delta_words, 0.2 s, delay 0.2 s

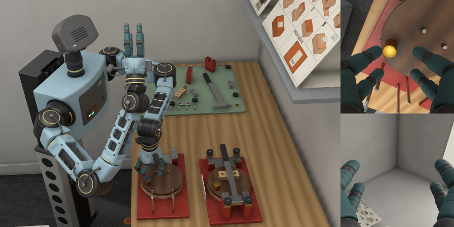R -115 603 1158, -2 -76 65, 1 -65 -76, 99, tips 19 -58 131, 19 58 131, -19 58 131, -19 -58 131. L -79 1173 1093, 1 100 -5, 82 2 58, 40, tips 18 28 131, 19 -28 131, -19 -28 131, -19 28 131. Base. Camera 1282, 0 63 78, 100 0 0

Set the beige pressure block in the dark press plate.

R right 1 away 2 open 1t500500500m500499500 L right 24 up 8 away 123 ccw 21 tipleft 1 open 2t500501500i500499500m500499500r500501500 B500500500
